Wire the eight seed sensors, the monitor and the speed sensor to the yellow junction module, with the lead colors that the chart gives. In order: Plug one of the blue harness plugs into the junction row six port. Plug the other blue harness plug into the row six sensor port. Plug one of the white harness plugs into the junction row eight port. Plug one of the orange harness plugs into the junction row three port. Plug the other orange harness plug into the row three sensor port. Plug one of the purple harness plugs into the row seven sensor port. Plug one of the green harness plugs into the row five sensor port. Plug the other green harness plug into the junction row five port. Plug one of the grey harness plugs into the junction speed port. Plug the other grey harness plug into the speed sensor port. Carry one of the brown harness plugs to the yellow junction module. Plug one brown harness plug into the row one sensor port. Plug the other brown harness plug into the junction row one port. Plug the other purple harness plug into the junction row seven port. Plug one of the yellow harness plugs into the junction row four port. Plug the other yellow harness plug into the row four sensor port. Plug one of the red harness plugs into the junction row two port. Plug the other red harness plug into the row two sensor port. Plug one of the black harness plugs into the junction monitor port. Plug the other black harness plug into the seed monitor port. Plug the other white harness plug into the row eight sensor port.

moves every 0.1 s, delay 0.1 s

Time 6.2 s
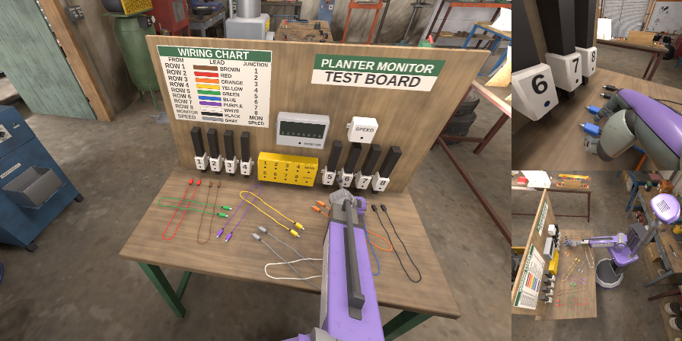C542 R610702419502585553600502494013t515525622i515570623m506536587r491532578l482532570e574653368

Rt500506499i500494499
Rt500505499i501495499
Rt500505500
Ri500501500
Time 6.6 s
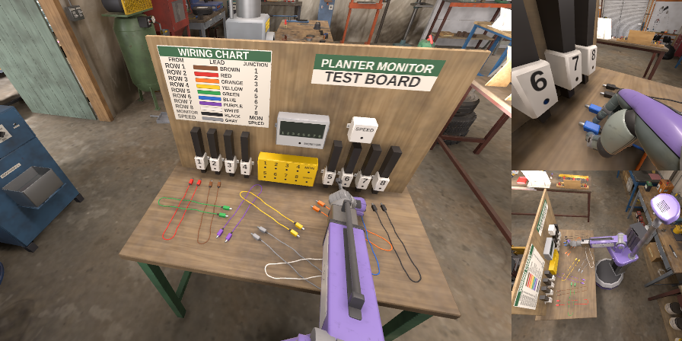C542 R610703419502585553600502494001t515533622i516562622m506536587r491532578l482532570e574654368

Rt500499500i499507501
Rt501511495i501492498m500499498r500499498l501500499
Rt503525487i504476492m500498496r500499496l501499496
Rt505533482i506466486m500498496l502499496
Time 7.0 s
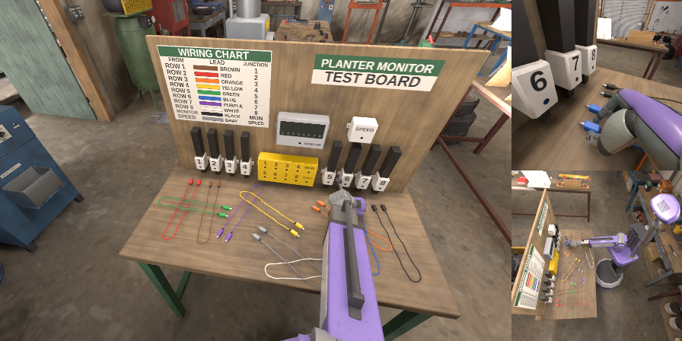C542 R610703419502585553600502494000t515535621i516564622m506536587r491532578l482532570e574654368

Rt505530483m500498496r500499496l502499496
Rt505529484m500498496r500499496l502500496
Rm500498496r500499496l501500496
R500493499t505528484m501499496r500499496l501499496
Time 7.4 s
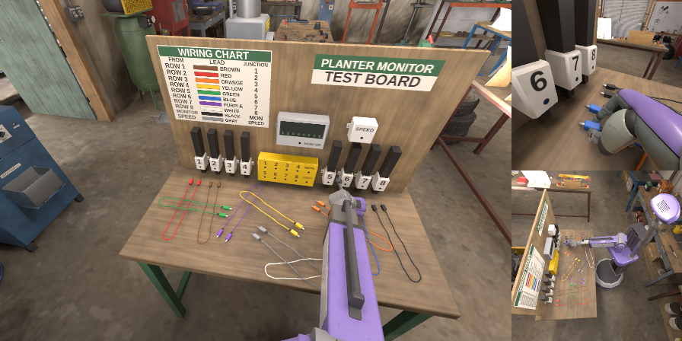C542 R610703419502585553600502494000t515539620i516562622m506534582r492530573l483531564e574654368

R497484500m501499496r500499496l501499496
R484476501499501500500m500499496r500499496
R468473503499503499500m500499496r500499496l500500498
R453479506500503498500m500499496r500500496
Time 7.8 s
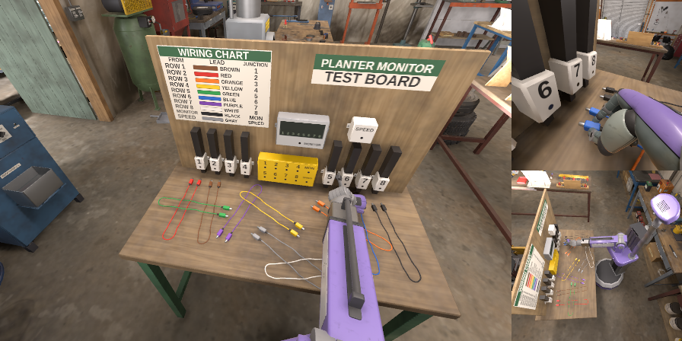C542 R608697419502585552600502493000t515539620i516562622m507533578r492529569l484530559e572649368

R445489508501503498500m500499496r500500496l500501499
R442494510501503498500
R442494511500503498500m500500497r500500497l500501499
R442494511500504498500
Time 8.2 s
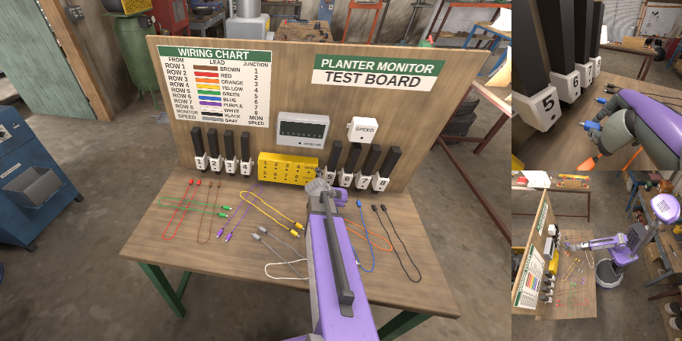C542 R587691422507585553599499488000t515539620i516562622m507532573r492529566l483531557e553645371

R441494511500504498500
R441494511500504498500i506467486m500501498r500500498
R441494510500504498500
R441493511499504498500
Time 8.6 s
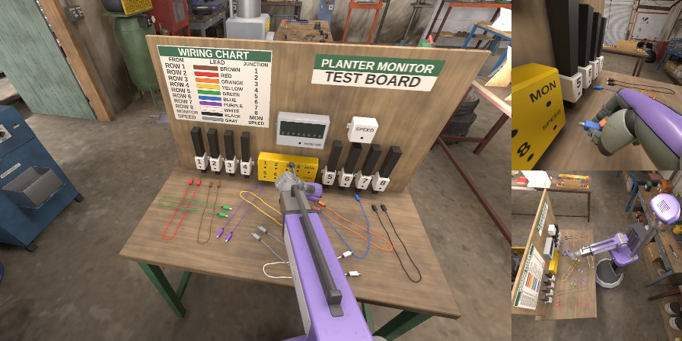C542 R563688427513584552598495483000t515539620i516562622m507532571r492529564l483531556e531644378

R442493511499504498500
R442494511500504499500
R443497512500503499500
R454506520499503499500
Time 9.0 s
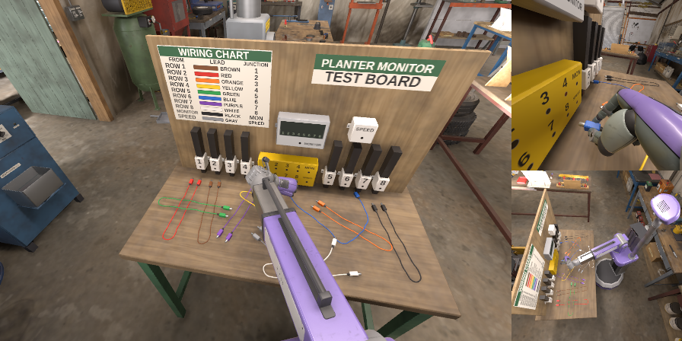C542 R539686431519584551597492476000t515539620i516562622m507533570r492529564l483531556e508643385

R468515526499502499500
R485514523
R497507515500500500500
R502501507
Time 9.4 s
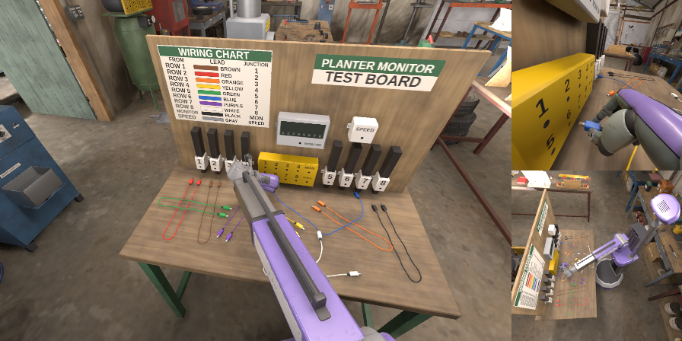C542 R524690441523584549596490473000t515539620i516562622m507533570r492529564l483531556e494648397

Rt506527485l501500501
hold
hold
hold
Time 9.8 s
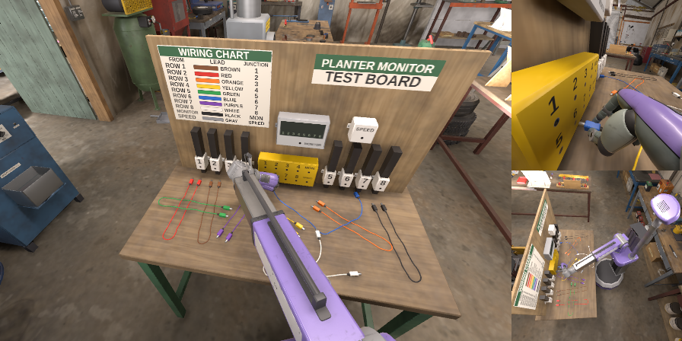C542 R525690442523584549596490474000t515539620i516562622m507533570r492529564l483531556e494648398

hold
R502499499
hold
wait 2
R501500500501500500500
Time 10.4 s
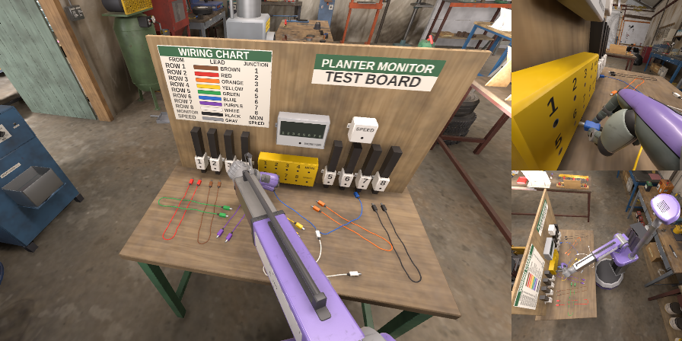C542 R525690442523584549596490474000t515539620i516562622m507533570r492529564l483531556e495648398

R500501501
R501500502
R501499503
R502499504
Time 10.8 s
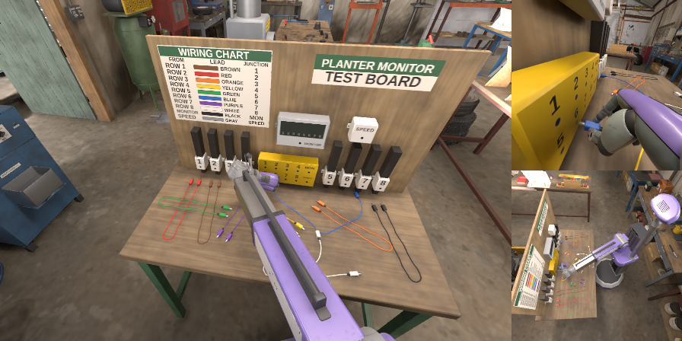C542 R525691443523584550596490474000t515539620i516562622m507533570r492529564l483531556e494649399

R502499504
R502499505
R502499505
hold
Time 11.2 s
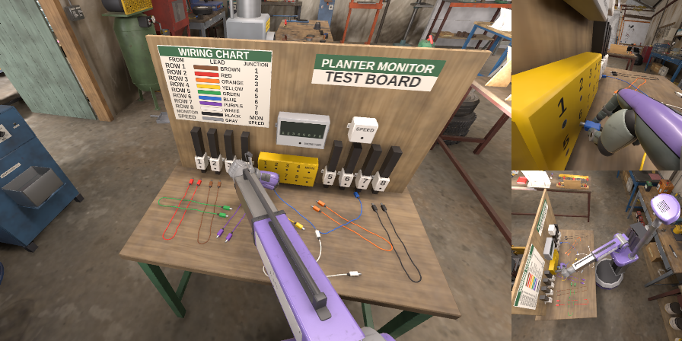C542 R525691445523584550596490473000t515539620i516562622m507533570r492529564l483531556e495649401

hold
hold
R500500502500504501500
R499500502500507501500
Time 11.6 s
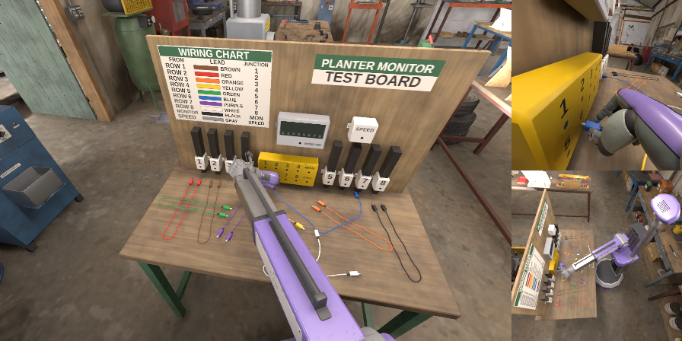C542 R525691445523584550596490473000t514539620i516562622m507533570r492529564l483531556e495649401

R499500504500507500500
R500501505500505500500
R501501506501504501500
R502501506501504503500t508526486i507467485
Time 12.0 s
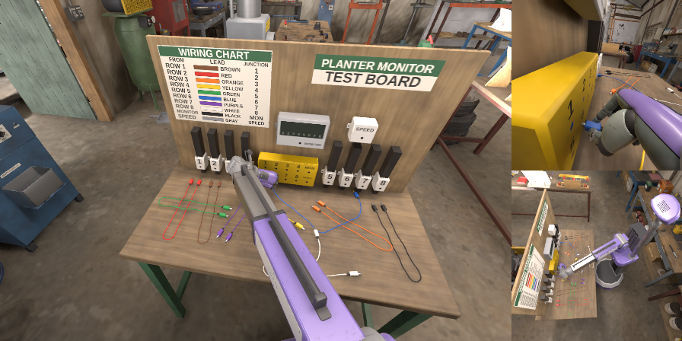C542 R525691446527584547593490464000t514539620i516563622m507533570r492529564l483531556e493649406

R502501507501503505500
R503501508502503506500
R503501508502502507500
R503501509502502508500
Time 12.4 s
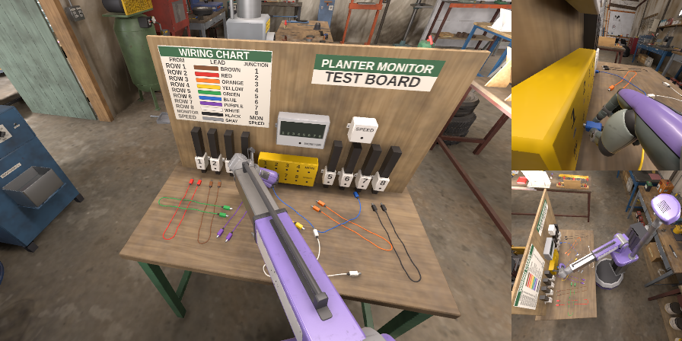C542 R525691447524585547591497459000t512540619i516563622m507533570r492529564l483531556e494647409

R503501509503501509500t507527484i506467486
R503501509503500509500
R502501507502500506500
hold
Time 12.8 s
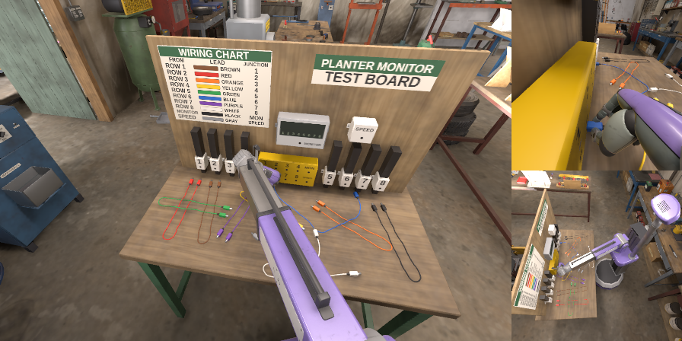C542 R526691449515586550590509457000t510542618i516564622m507533570r492529564l483531556e498644409

Rt510525486i506465485
hold
Rt507519491i504473491
R501501502t502507497i501491498r500500499
R501501499t500499500i499500500r500499500l500499500
Ri499500500r499500500l499500500
Ri500501500r500500499l500501500
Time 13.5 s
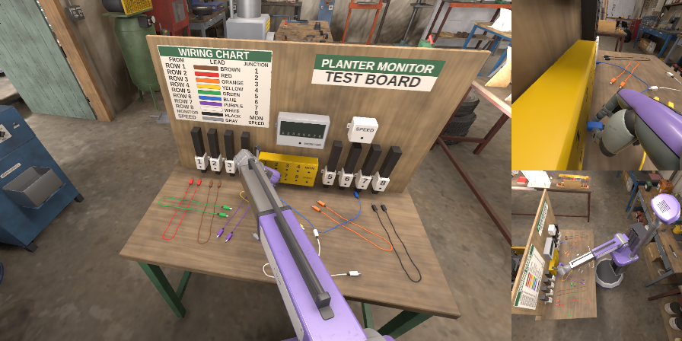C542 R526691448514585550590510457000t509541618i516565623m507533570r492528564l483531556e499643408

Rt501500500r500501500l500501500
R501498498t500498500i500502500l501500500
R500491493t502490501i500507500m500500504r500500503l501499504
R501482487500499500500t504484503i499508500m500501505r500500503l501499507
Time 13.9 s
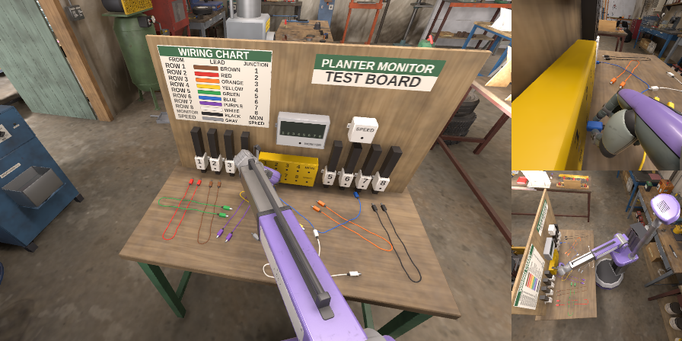C542 R526690447514585550590510458000t510537619i516569623m507533571r492529565l483531557e499642407

R513476480500497500500t504487503i499505500m500502511r499501509l500500506
R528477476500494500500t503493502m500501506l499501509
R546486479499492499500i500499500m500501504
R558495485500490498500i500498500m499501506r500501503l500501505
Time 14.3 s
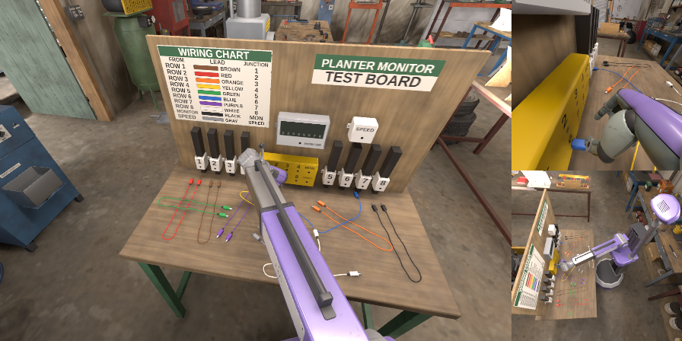C542 R536682439511586551593509465015t514524622i515574623m507534579r491530574l482531566e509635396

R564501489500489498500t501500500i500497500r500501503
R564502488500489499500r500501503l500501502
R564502488500489499500m500501503l500501502
R564502488501489498500m500501502l500501502
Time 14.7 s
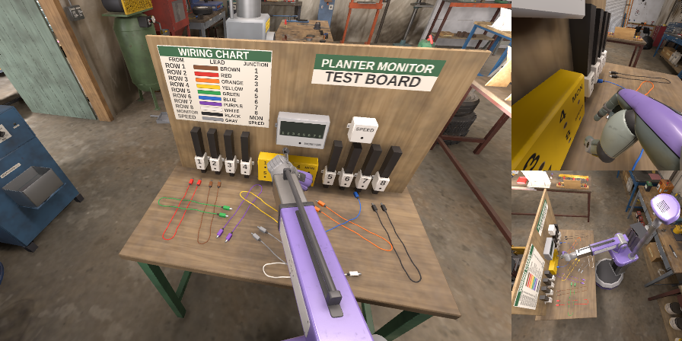C542 R558682435504586551597508478014t515524622i515571623m506535585r491531577l482532568e527636388

R565502489501489498500m500501502l500500502
R564502489501489498500m500501501
R564502488501489498500
R565502488501489498500
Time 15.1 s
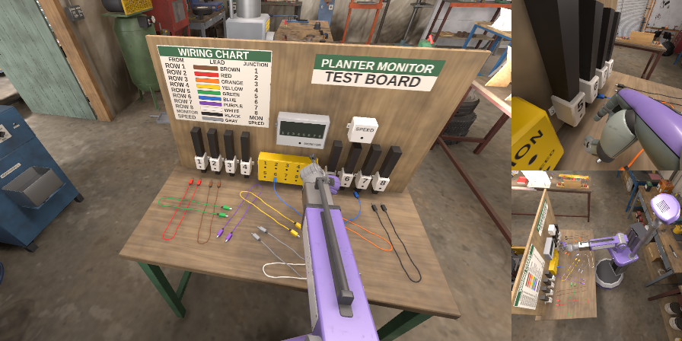C542 R585684430498585552600506495014t515524622i515571623m506536587r491531578l482532570e552637379

R564502489501489498500
R564504489501489498500
R562508489501489498500
R558513490501490498500
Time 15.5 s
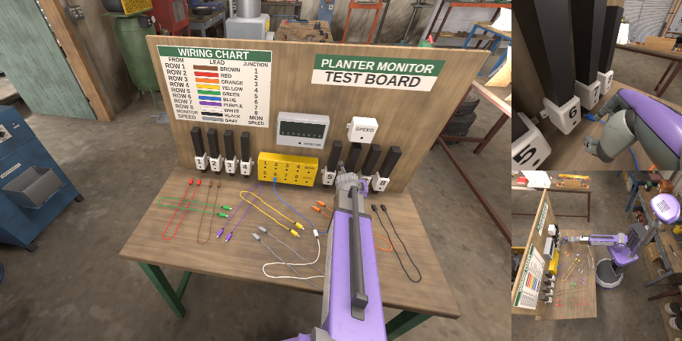C542 R611685426491585552599504512014t515524622i515571623m506536587r491531578l482532570e576639371

R537515494501494499500
R515515497
R502510499500500499500
hold
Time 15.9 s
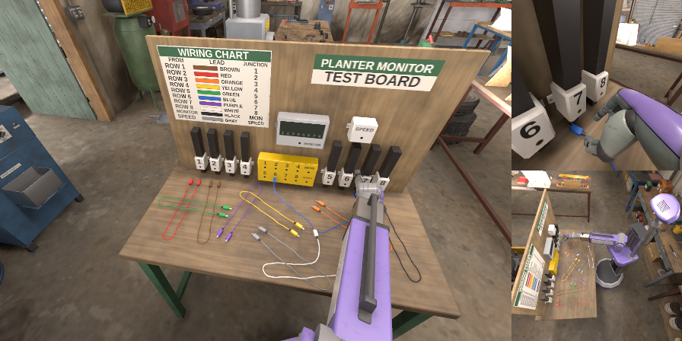C542 R623691423488585552598502519014t515524622i515571623m506536587r491531578l482532570e592645367

R500500500500500500500
hold
R500499500
hold
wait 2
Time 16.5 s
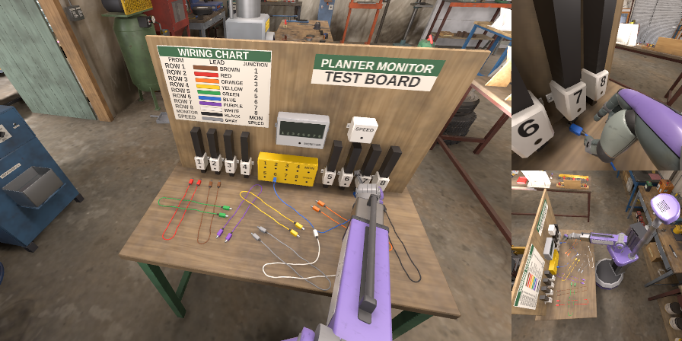C542 R623692424488585552598502519014t515524622i515571623m506536587r491531578l482532570e592645367

R499499500
hold
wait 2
R499507509500506500500
R497515518500511500500
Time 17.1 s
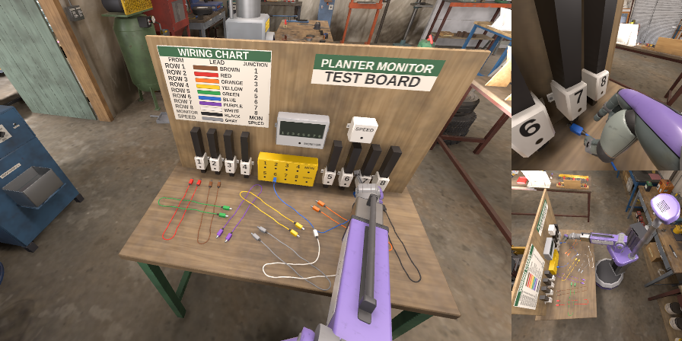C542 R623692424488585552598502519014t515524622i515571623m506536587r491531578l482532570e591646369

R497521520500511500500
R498521517500508500500
R499517511
R500511505t500501500i500498500
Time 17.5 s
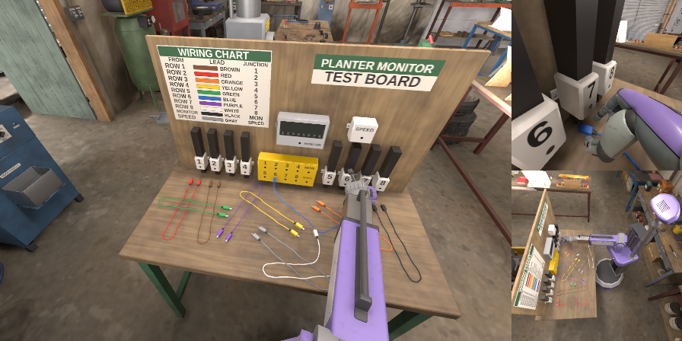C542 R622699431495585553600502506014t515524622i515571623m506536587r491531578l482532570e588652377

R500505501t500504501i500495500
R500502500
R500500499t500504500i500495499
Rt500506499i500495499
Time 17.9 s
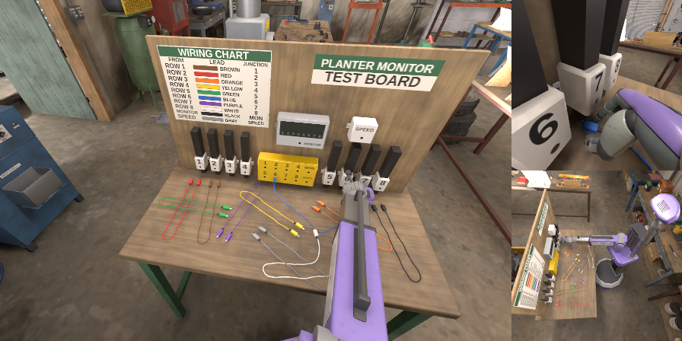C542 R622703433495585553600502505010t515527622i515567623m506536587r491531578l482532570e588655379

Ri500497500
Rt500504500i500501500
Rt500503500i500501500
Rt500503501i500498500
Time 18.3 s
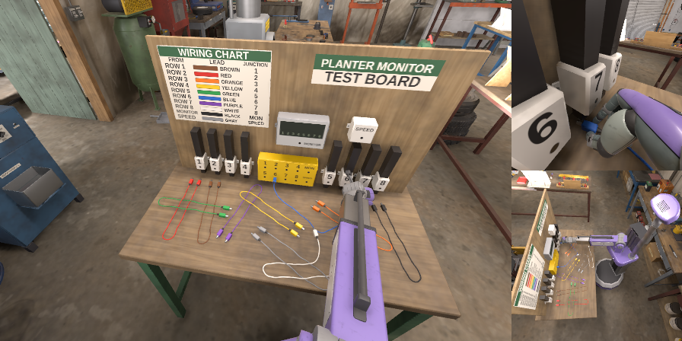C542 R622703432495585553600502505003t515533622i515564622m506536587r491531578l482532570e588655379

Rt500504500
Rt500504500i500500501
Rt500501499
Rt501513495i502487497m500499498r500500498l501500499
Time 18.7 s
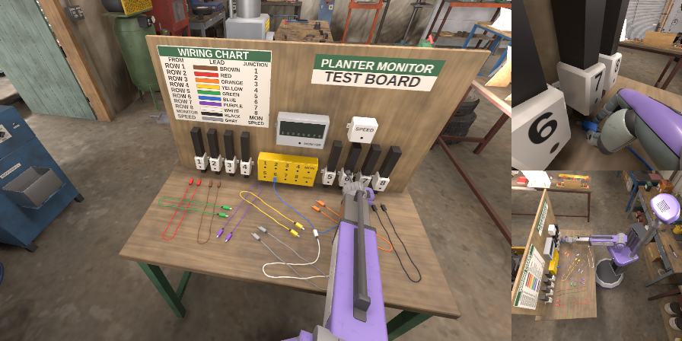C542 R622703432495585553600502505000t515535622i516563622m506536587r491531578l482532570e588655379

R500499499t504526487i505473491m500498496r500499496l501499497
R499496494t505534480i507464484m500498496l502499496
R497489488500501499500m500498496r500499496l502499496
R491471482501504497500t505534481i507464483m500498496r500499496l502500496
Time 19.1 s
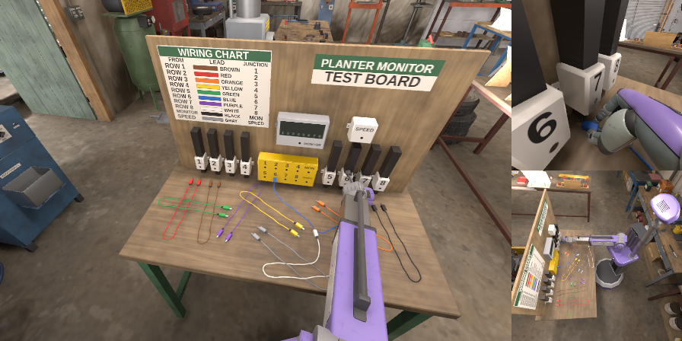C542 R622702432495585553600502505000t515538621i516561622m506535584r492530576l482531567e588654378

R483456479502508494500m500498496r500499496l501500496
R470455477501512493500m501499496r500499496l501499496
R460465479500515493500m501499496r500499496l501499496
R462486494498513495500m501499496r500499496
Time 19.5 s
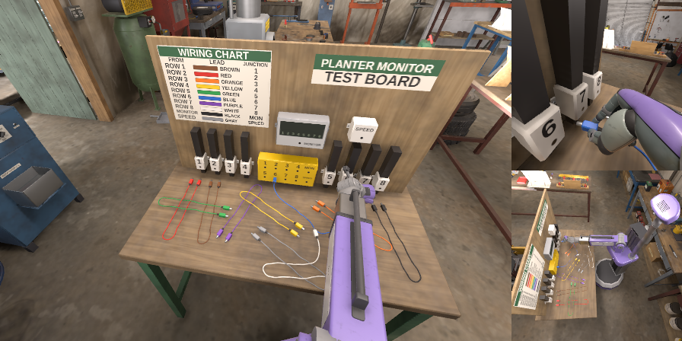C542 R614686422509584554600494492000t514538621i516561622m507533580r492529571l484530562e571641371

R470505510498510497500m500499496r500499496l500500498
R484511517498506499500m500499496r500499496
R495506514t507534481m500499496r500500496l500501499
R500501507
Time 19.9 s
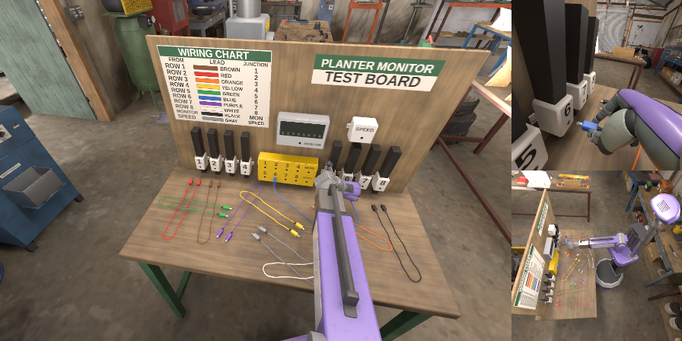C542 R604686425519584550597490480000t514538621i516561622m507532576r492528568l483530559e563643378

Rm500500497r500500497l500501499
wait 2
Rm500501498r500501498
hold
R501500499
hold
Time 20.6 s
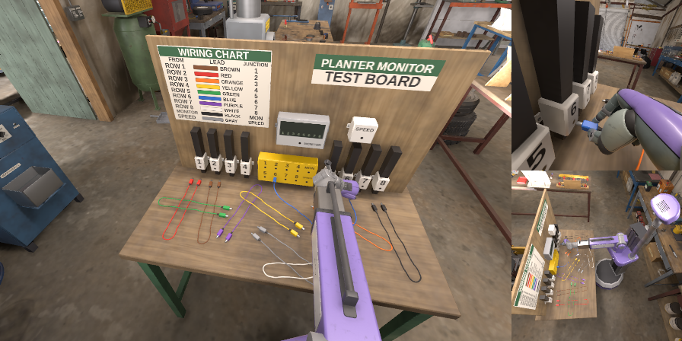C542 R604686427519585550597490480000t515538621i516561622m507533570r492529564l483531557e563644380

hold
hold
R501500500
R502500502501500500500
R502500503
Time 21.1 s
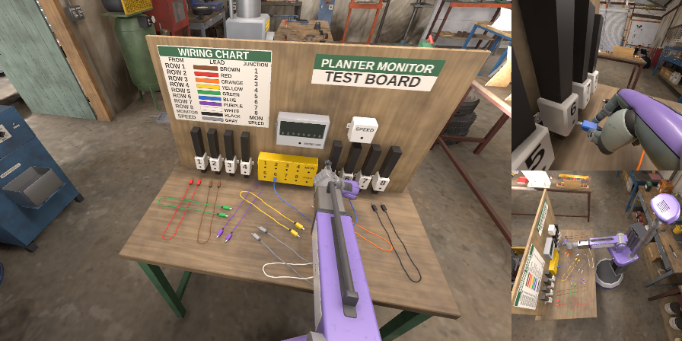C542 R604687427519585550597490480000t515538621i516561622m507533570r492529564l483531557e563644380

R501499503
R501499504
R501499505
R501500505
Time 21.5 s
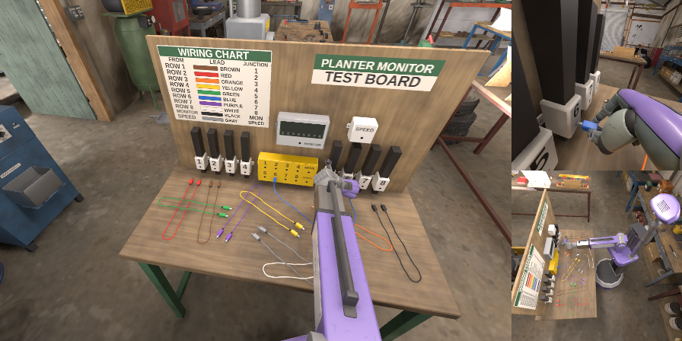C542 R605687429519584550597490480000t515538621i516561622m507533570r492529564l483531557e563644381

R501499505
hold
R500500502
Rt509533481
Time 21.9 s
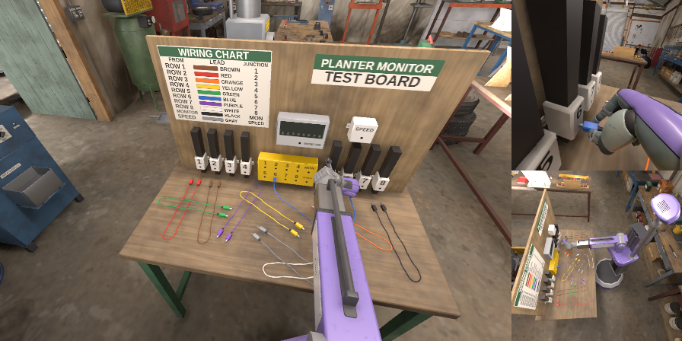C542 R605687430519584550597490480000t513538621i516561622m507533570r492529564l483531557e564644383

hold
R500500502500501500500
R499501502500504500500
R497501502500508500500
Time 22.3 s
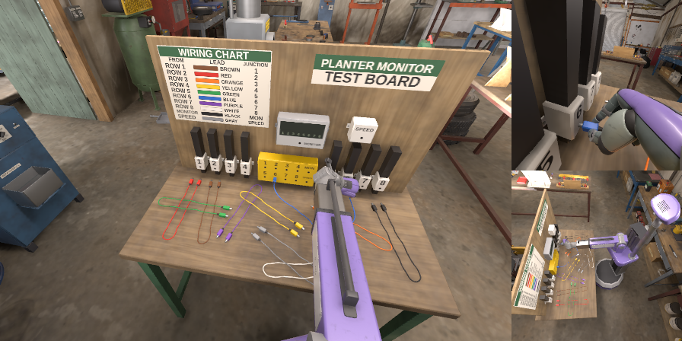C542 R605687430520584550597490478000t513538621i516561622m507533570r492529564l483531557e564644383

R496501503500510500500
R497501503500510500500
R499501504500508500500
R500501505500505500500
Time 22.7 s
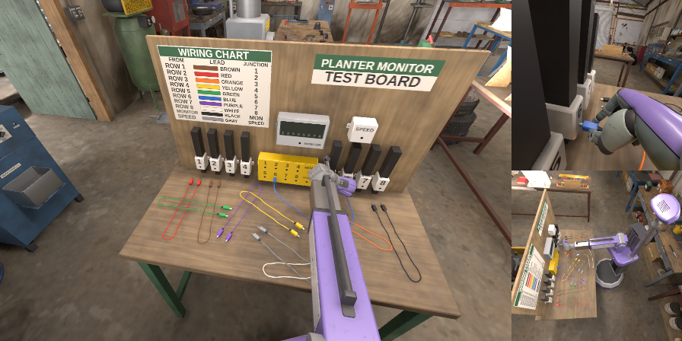C542 R604687430526584547593490466000t514538621i516561622m507533570r492529564l483531557e561645388

R500501506500504501500t510533481
R501501506501504502500
R502501507501504504500
R502501508502503506500
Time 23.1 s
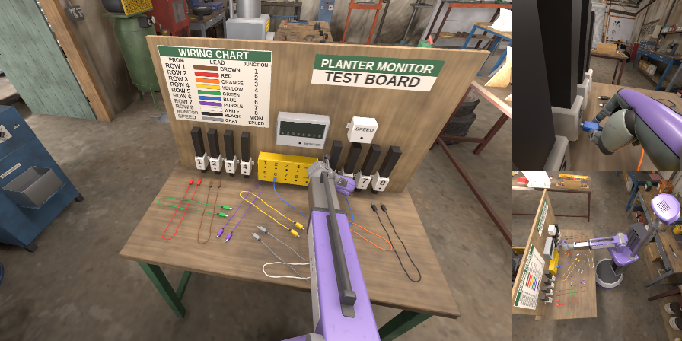C542 R604687432527585545591493459000t512539621i516562622m507533570r492529564l483531557e561644393

R503501509502502507500
R503501510503501508500t508533481
R503502510503501509500
R502502509503500509500
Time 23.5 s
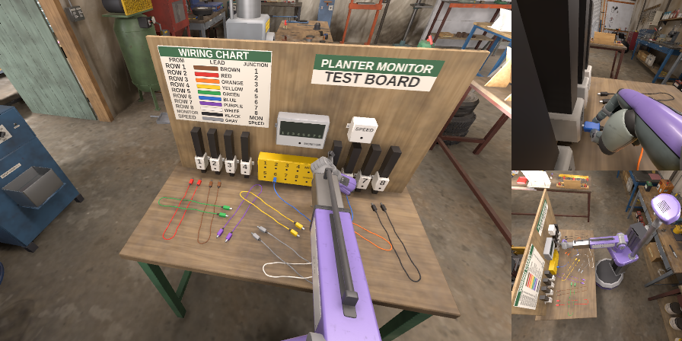C542 R605687433519586547590504456000t509540620i516563622m507533570r492529564l483531557e564641395

R501502507
hold
R500502505500500501500
hold
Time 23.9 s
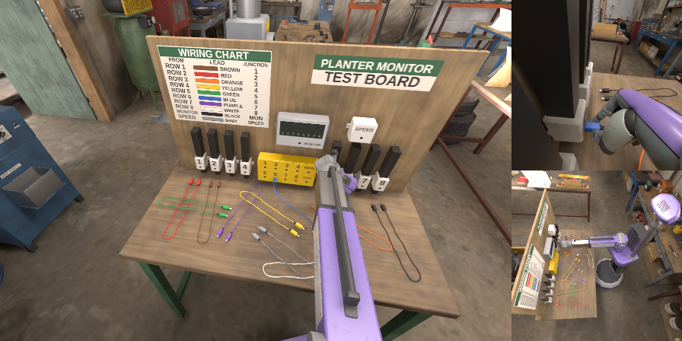C542 R605687434515586548589509456000t509541620i516563622m507533570r492529564l483531557e566640395

hold
R499500503t509524488i505471489
R499500500t503508497i501490498
R500500500t500499500i500501500r500500501
Rr500501500
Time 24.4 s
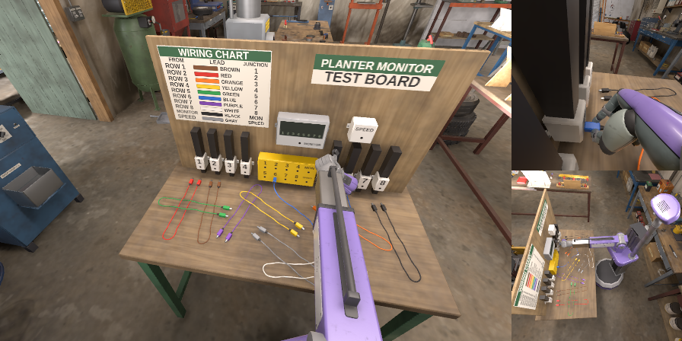C542 R605687433515586548589509456000t509540620i516563622m507533570r492529564l483531557e566639394

Rr500500499
R499498498t500499500i499500500r500500499
R498487489t500497500i499502500
R496476478t502490500i499506500m500500504r500500503l500500503
